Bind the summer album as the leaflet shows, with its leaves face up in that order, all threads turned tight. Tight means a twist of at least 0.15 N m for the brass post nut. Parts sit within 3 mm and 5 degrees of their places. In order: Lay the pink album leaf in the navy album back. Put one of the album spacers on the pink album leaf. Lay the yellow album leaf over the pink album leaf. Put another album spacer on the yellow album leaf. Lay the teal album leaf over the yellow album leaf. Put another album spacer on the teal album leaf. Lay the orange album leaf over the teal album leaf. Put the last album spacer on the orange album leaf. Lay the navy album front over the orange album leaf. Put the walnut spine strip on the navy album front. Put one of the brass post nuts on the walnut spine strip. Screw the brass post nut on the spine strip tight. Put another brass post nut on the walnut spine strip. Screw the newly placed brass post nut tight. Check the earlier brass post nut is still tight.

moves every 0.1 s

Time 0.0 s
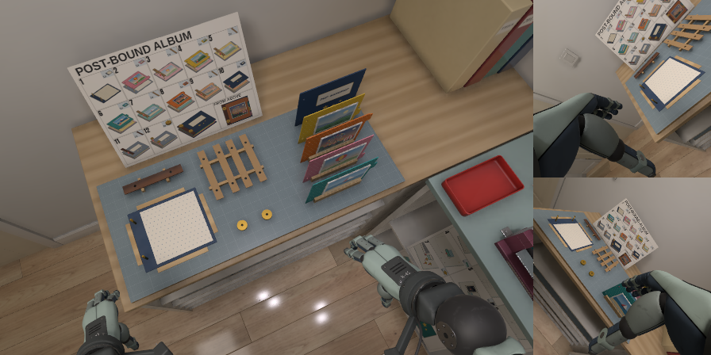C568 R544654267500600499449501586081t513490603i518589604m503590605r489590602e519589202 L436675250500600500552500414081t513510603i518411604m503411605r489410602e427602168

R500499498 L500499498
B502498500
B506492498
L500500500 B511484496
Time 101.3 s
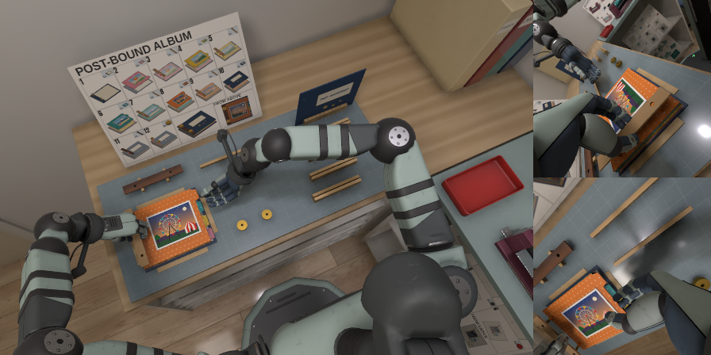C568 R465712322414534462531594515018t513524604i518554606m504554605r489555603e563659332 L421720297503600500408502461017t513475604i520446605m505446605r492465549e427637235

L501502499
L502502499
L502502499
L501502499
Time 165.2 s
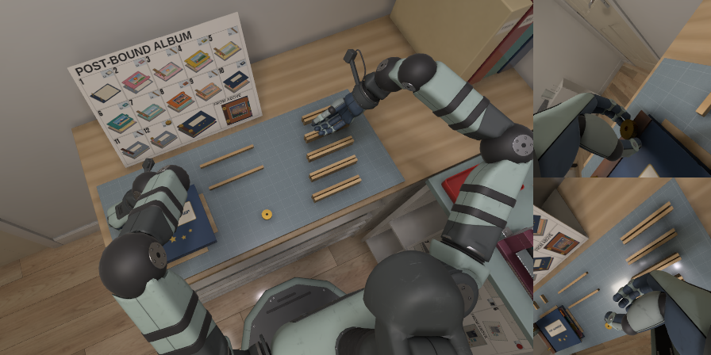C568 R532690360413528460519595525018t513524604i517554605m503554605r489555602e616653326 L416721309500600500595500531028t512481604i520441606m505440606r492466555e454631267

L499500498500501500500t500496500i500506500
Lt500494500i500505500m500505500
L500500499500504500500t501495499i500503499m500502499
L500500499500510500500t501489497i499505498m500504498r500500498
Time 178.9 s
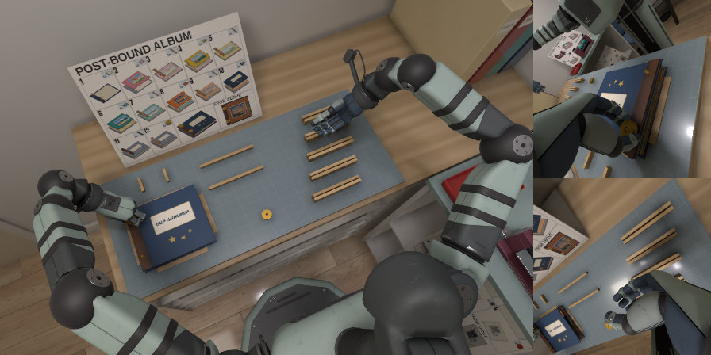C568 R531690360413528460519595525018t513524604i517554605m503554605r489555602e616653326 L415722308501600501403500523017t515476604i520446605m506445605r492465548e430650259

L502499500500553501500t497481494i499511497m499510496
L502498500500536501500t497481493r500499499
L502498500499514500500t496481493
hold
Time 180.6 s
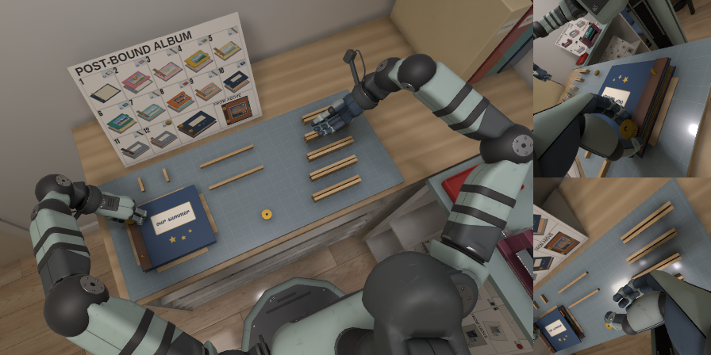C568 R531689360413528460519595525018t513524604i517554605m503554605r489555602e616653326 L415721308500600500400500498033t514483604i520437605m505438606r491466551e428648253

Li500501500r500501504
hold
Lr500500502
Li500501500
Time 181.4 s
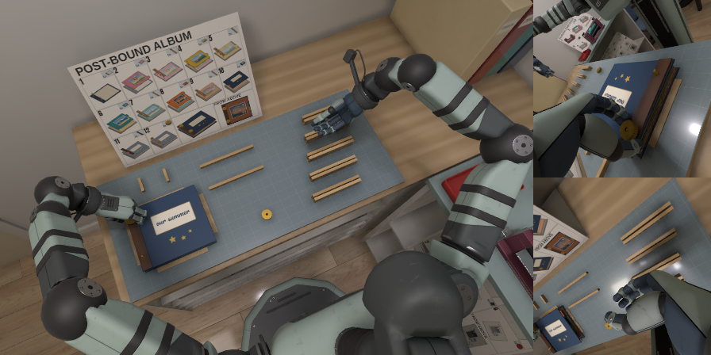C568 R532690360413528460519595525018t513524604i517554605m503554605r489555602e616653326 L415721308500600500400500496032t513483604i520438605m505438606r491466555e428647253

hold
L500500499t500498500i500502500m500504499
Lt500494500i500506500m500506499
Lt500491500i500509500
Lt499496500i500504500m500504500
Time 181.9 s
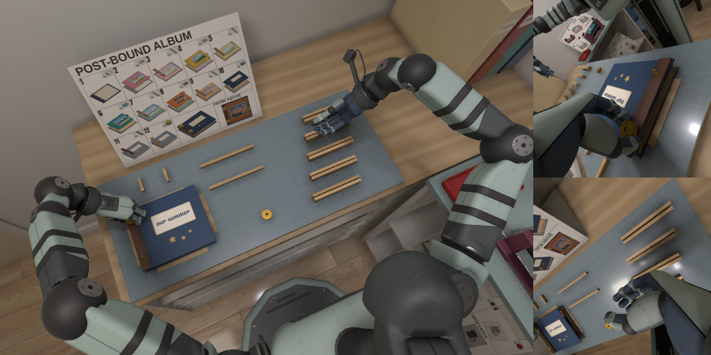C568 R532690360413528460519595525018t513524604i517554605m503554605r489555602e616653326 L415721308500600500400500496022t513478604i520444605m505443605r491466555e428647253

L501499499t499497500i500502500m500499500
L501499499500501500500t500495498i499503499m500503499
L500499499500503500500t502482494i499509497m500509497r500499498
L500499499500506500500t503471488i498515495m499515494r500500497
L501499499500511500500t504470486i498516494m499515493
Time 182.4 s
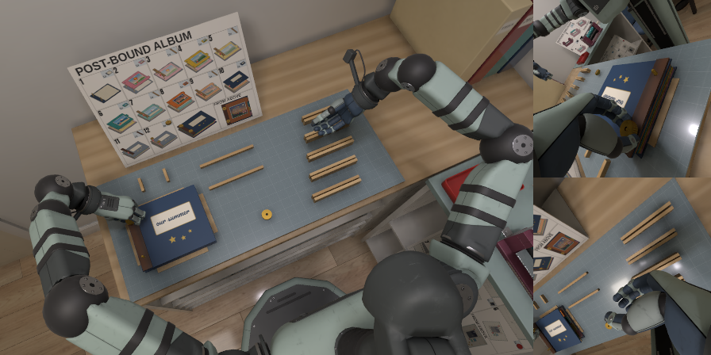C568 R531690360413528460519595525018t513524604i517554605m503554605r489555602e616653326 L415721308500600500400500501018t513475604i520445605m505445605r491466554e428648254

L501499499500516500500t503473489i498516495m499513495r500500498
L501499499500519500500t502479492i498512496m500510496r500500498
L501499499500519500500r500500498
L501499499500519500500t500479492r500500498
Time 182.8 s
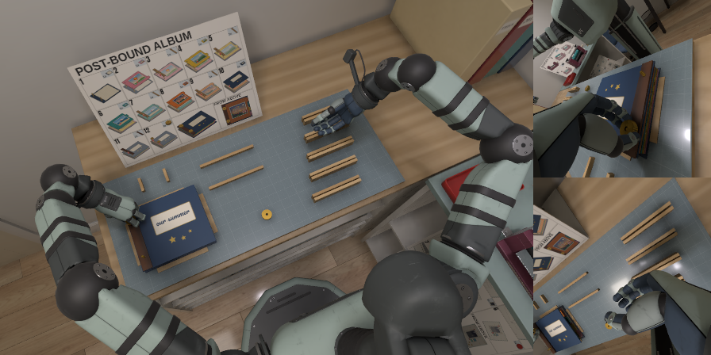C568 R531690360413528460519595525018t513524604i517554605m503554605r489555602e616653326 L415721308500600500404500527016t516475604i520446605m504446604r491466551e431651260

L501499499500520500500t499476490i498514495m501511495r500499498e510505516
L501499499500520500500t498474489i498516495m501512495r500499498
L501499498500520500500t497472487i498518494m501513494r500499498
L501499498500520500500t496472487m501512495r500499498
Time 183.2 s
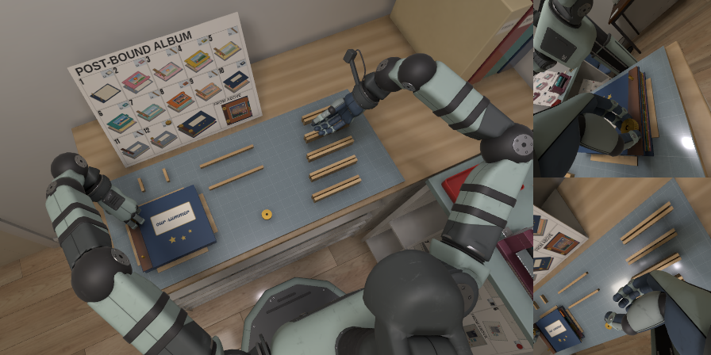C568 R532690360413528460519595525018t513524604i517554605m503554605r489555602e616653326 L415721308500600500416500555015t518474604i521445605m504447604r491465549e435652266

L501499498500519500500t495473488i497517494m501511495
L500499498501512500500t494475488i496515494m501510495r500499499
Lt493476490i496514495m501509496
Lt493478491i496514495m501508496
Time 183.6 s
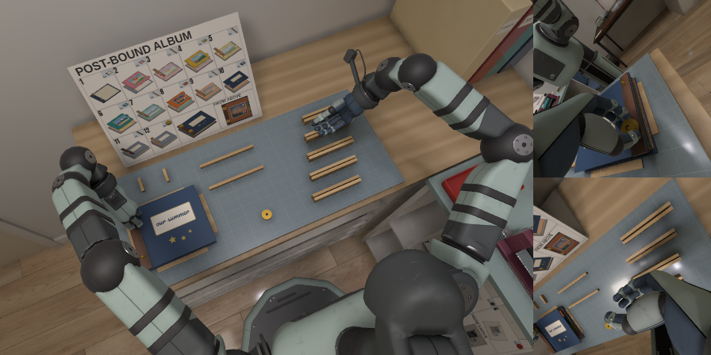C568 R532690360413528460519595525018t513524604i517554605m503554605r489555602e616653326 L415721308500600500427500569015t518474604i521445605m504447604r491464547e437653269

Lt492479491i497514495
Lt496484495i498510497m500506498
Lt499494498i500503499m500504499
Lt503500500i501498501m499502500
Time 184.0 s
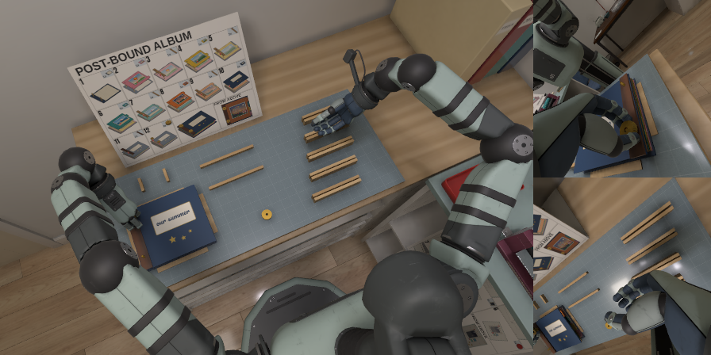C568 R531690360413528460519595525018t513524604i517554605m503554605r489555602e616653326 L415721308501600500427500569017t515475604i520447605m504445605r491464547e437653268

Lt503500500m500501500
Lt502500500i500498500m500501499
Lt501500499i500498499m500500499
Lt500502499i500496499m500498499
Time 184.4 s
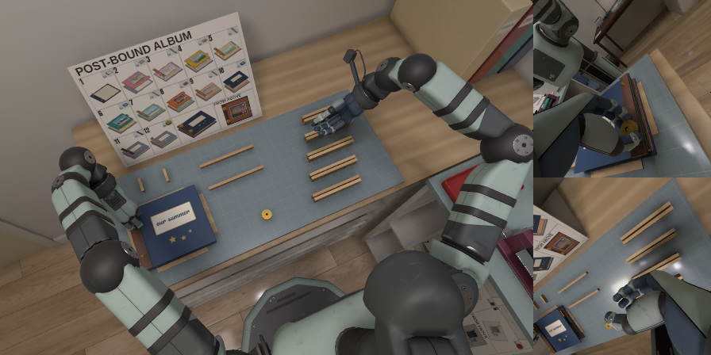C568 R532690360413528460519595525018t513524604i517554605m503554605r489555602e616653326 L415721308500600500428500569020t518477604i521444605m504444605r491464547e437653269

Lt498507500i500493500m500494500r500501502
Lt497510500i499492500m501489500r500501504
Lt496508501m501492501r500501504
Lm501497500r500501505
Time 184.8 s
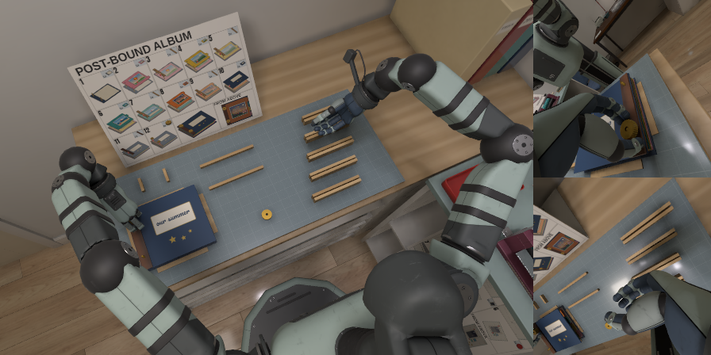C568 R532690360413528460519595525018t513524604i517554605m503554605r489555602e616653326 L415721308500600500428500569034t516484604i521437605m505436605r491465550e437653269

Lr500501504
Lt499500500m500501500r500501504
hold
hold
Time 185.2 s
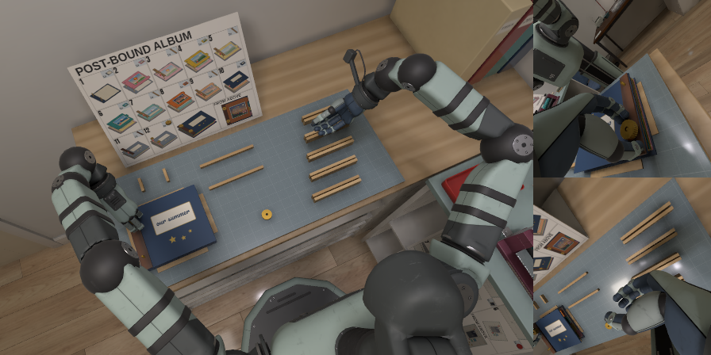C568 R532690360413528460519595525018t513524604i517554605m503554605r489555602e616653326 L415721308500600500428500569038t513486604i520435605m505435605r491466555e437653269

Lt499500500
hold
L501499498
L501498498
L501494499
L502489499500499500500
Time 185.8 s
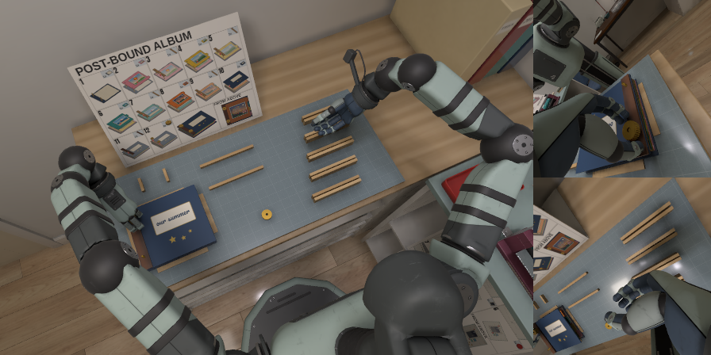C568 R532690360413528460519595525018t513524604i517554605m503554605r489555602e616653326 L415719308500600500427500569038t513486604i520435605m505435605r491466555e437652268

L508484499500496500500
L517481499500492501500
L531484500500485501500
L544490501500479500500
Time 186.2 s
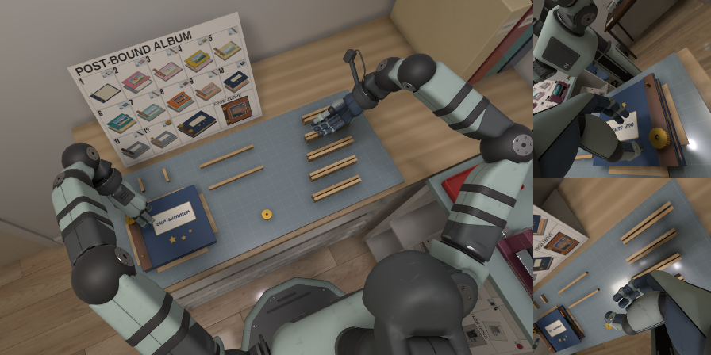C568 R532690360413528460519595525018t513524604i517554605m503554605r489555602e616653326 L426713309500600500416500555038t513486604i520435605m505435605r491466555e439644265

L551495501500475500500
L553498501500474500500
L554499501500474499500
L554499501500473499500
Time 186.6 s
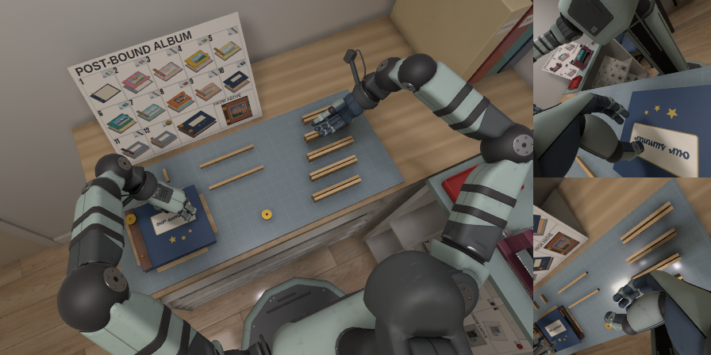C568 R532690360413528460519595525018t513524604i517554605m503554605r489555602e616653326 L449712311500600500402500518038t513486604i520435605m505435605r491466555e441633256

L554499501500473500500e498489481
L554500502500473500500e499491484
L554501502501473500500e501492488
L554501502501473500500
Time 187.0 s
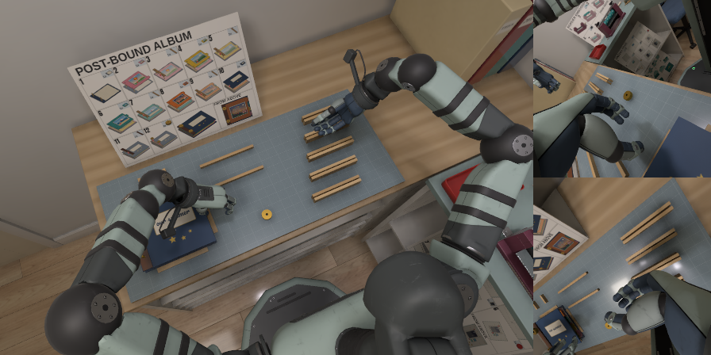C568 R532690360413528460519595525018t513524604i517554605m503554605r489555602e616653326 L473713312499600500403499477038t513486604i520435605m505435605r491466555e441627249

L554501501501473500500
L553501502501473499500
L547504502500476499500
L539508501500480500500
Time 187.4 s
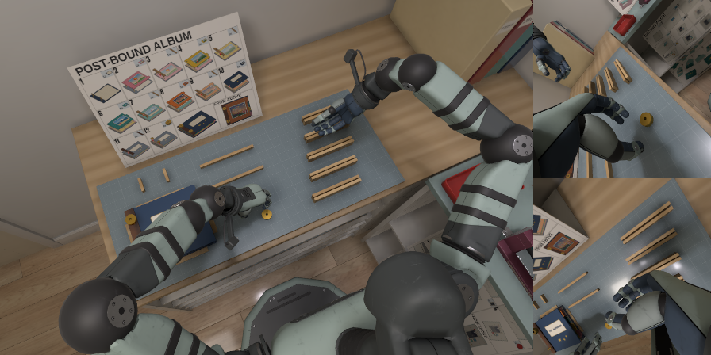C568 R532690360413528460519595525018t513524604i517554605m503554605r489555602e616653326 L495714314500600499419499442038t513486604i520435605m505435605r491466555e448623250

L525514500501487500500
L513518500501494500500
L504516499500497499500
L500512499
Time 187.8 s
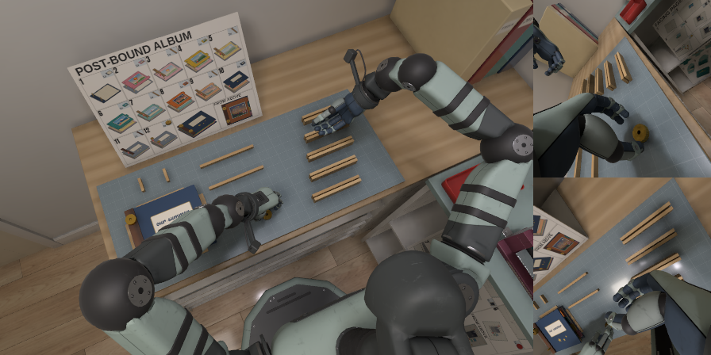C568 R532690360413528460519595525018t513524604i517554605m503554605r489555602e616653326 L501721314500600499425500434038t513486604i520435605m505435605r491466555e452624256

hold
L500501499
hold
hold
hold
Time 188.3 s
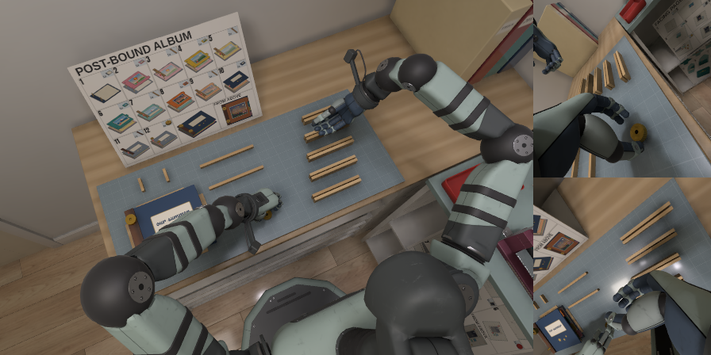C568 R532690360413528460519595525018t513524604i517554605m503554605r489555602e616653326 L501722314500600500425500434038t513486604i520435605m505435605r491466555e452625258

hold
L499500499
L498500499
hold
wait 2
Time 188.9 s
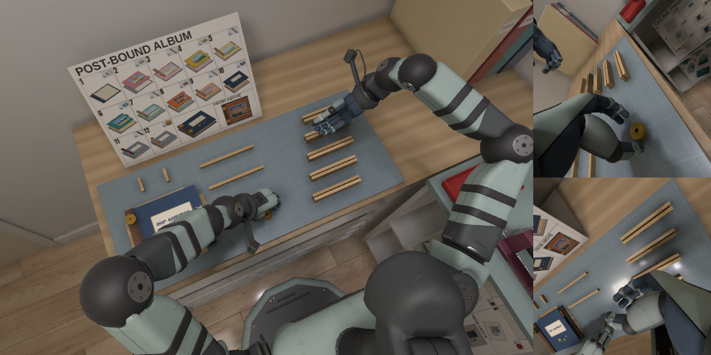C568 R532690360413528460519595525018t513524604i517554605m503554605r489555602e616653326 L500722314500600500425500434038t513486604i520435605m505435605r491466555e452625258

L500501500
L501504500
L501507499
L500509499
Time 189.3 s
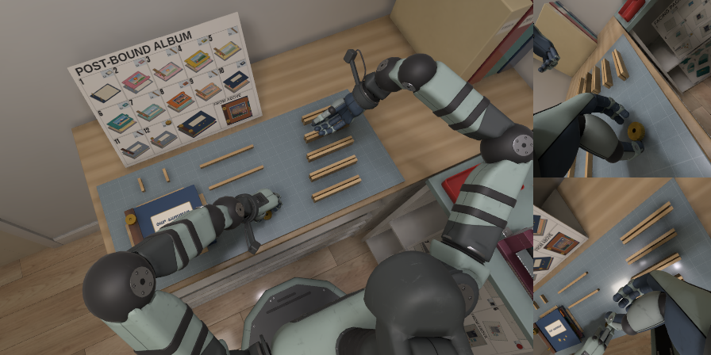C568 R532690360413528460519595525018t513524604i517554605m503554605r489555602e616653326 L501725315500600500425500434038t513486604i520435605m505435605r491466555e452626259

L500509499501500500500
L500507499
L500505499
L500503499
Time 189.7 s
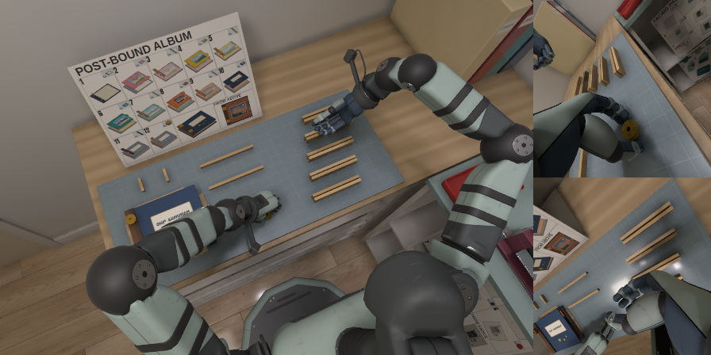C568 R532690360413528460519595525018t513524604i517554605m503554605r489555602e616653326 L501728315500600500425500434038t513486604i520435605m505435605r491466555e452628261

hold
L499500499
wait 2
Lt500498500i500501500m500502500
Lt500495500i500505500m500505500
Lt500492500i500508500m500508500
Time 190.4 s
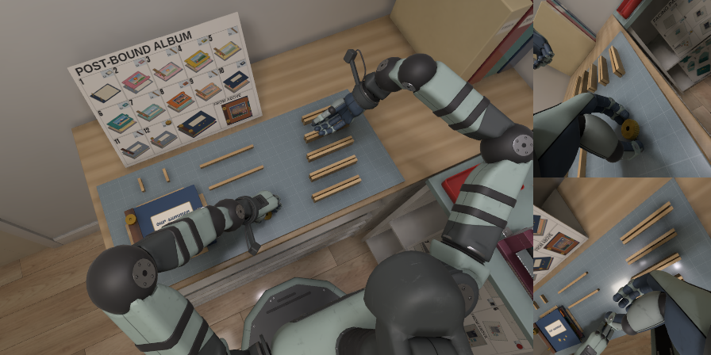C568 R532690360413528460519595525018t513524604i517554605m503554605r489555602e616653326 L501728315500600500425500434035t513485604i520436605m505437605r491466555e451628262

Lt500489500i500510500m500510500
Lt500496500i500504500m500505500
Lt500497500i500504500m500504500
Lt500497499i499501500m500501499
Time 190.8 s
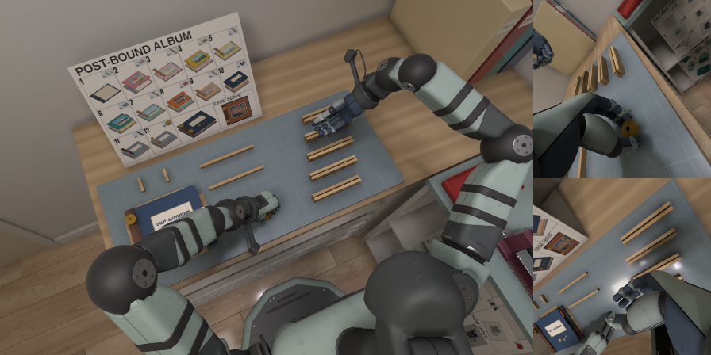C568 R532690360413528460519595525018t513524604i517554605m503554605r489555602e616653326 L501728315500600500425500434022t513478605i520443605m505445605r491466555e451628262

Lt501490497i499504499m500504498r500500498
Lt501484495i499507498m500507497
Lt501484495i499508498r500500497
Li499509497m500508497
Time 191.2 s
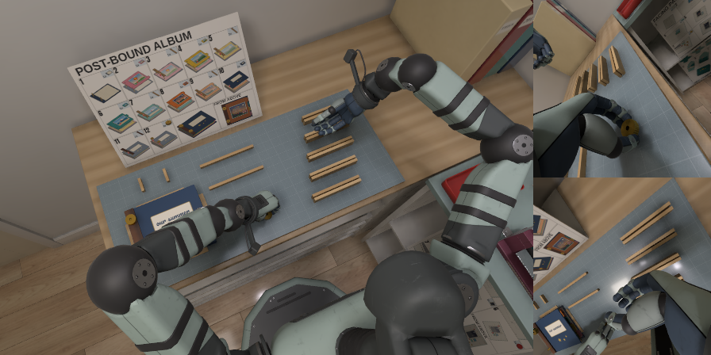C568 R532690360413528460519595525018t513524604i517554605m503554605r489555602e616653326 L501728315500600500425500434019t513476604i520444605m505445605r491466554e451628262

Lr500500498
Lr500500498
Li498508498r500500498
hold
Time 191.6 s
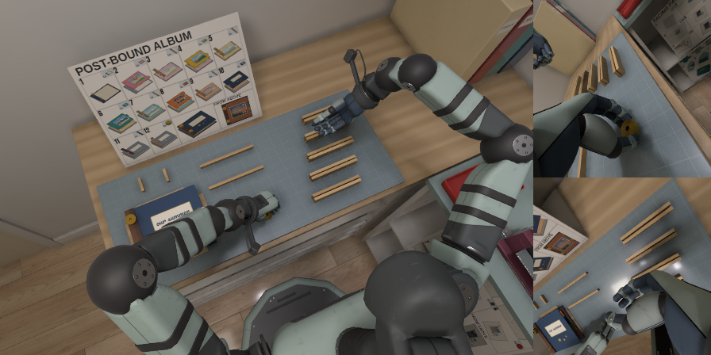C568 R532690360413528460519595525018t513524604i517554605m503554605r489555602e616653326 L501728315500600500425500434018t512476604i520445605m505446605r491466551e451628262

Lr500499498
L500498499
L500495499
L500490498t502485496r500499498
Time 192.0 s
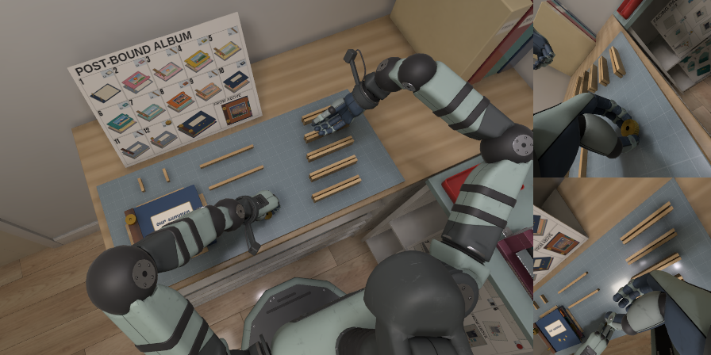C568 R532690360413528460519595525018t513524604i517554605m503554605r489555602e616653326 L501727315500600500425500434018t512476604i520444605m505446605r491465549e452628261

L499481498
L496473498500497500500
L490473495500490500500
L484478492500484500500
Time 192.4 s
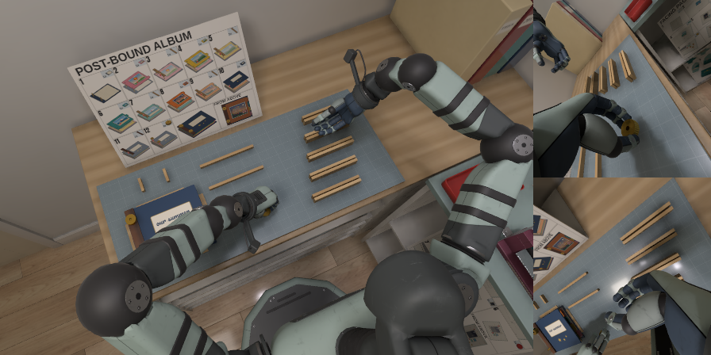C568 R532690360413528460519595525018t513524604i517554605m503554605r489555602e616653326 L499718314500600500429500429018t513476604i520444605m505446605r491464547e452622253

L476487490500476500500
L471495489500470501500
L469498488500468501500
L469499488500468500500
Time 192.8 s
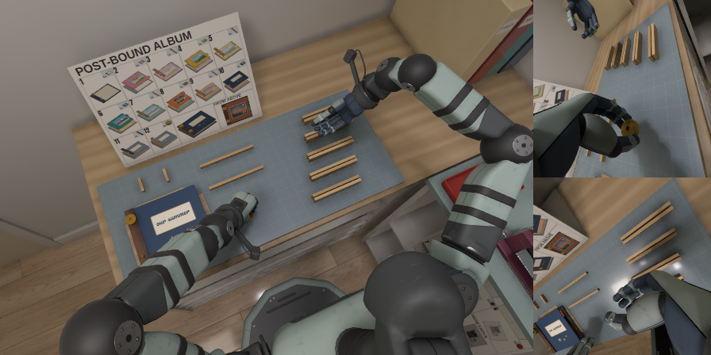C568 R532690360413528460519595525018t513524604i517554605m503554605r489555602e616653326 L487714309500600500465500406018t513476604i520444605m505446605r491464547e453616242

L469499488500468500500
L468499488500467501500
L468499488500467501500e519490495
L469498488500467500500
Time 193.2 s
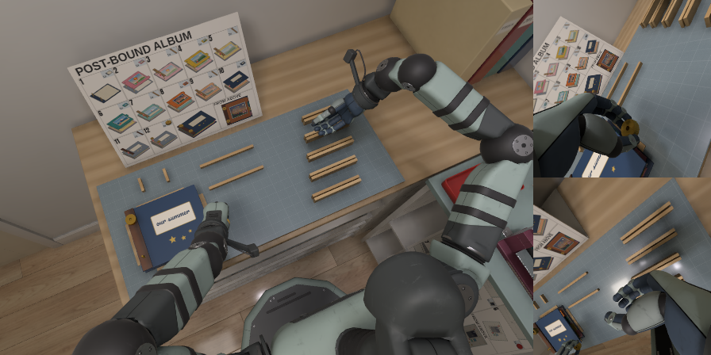C568 R532690360413528460519595525018t513524604i517554605m503554605r489555602e616653326 L473714304500600500514500401018t513476604i520444605m505446605r491464547e459612237

L469499488500467500500
L469499488500467501500e511498505
L469499487500468501500e506500507
L469499487500468500500e512499509
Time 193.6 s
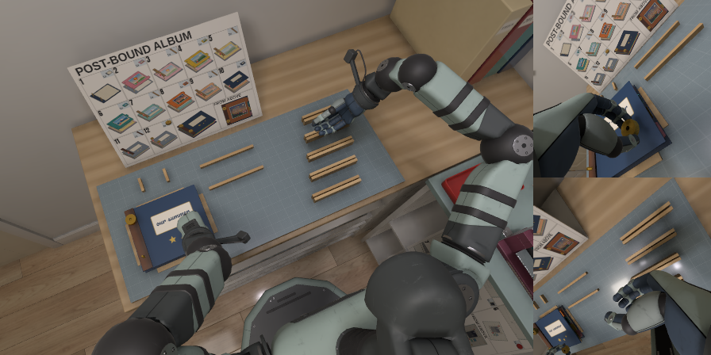C568 R532690360413528460519595525018t513524604i517554605m503554605r489555602e616653326 L460714299500600500560500420018t513476604i520444605m505446605r491464547e465610238

L469498488500467500500e515499511
L469499488500467500500
L469499488501467501500
L469499488500467501500
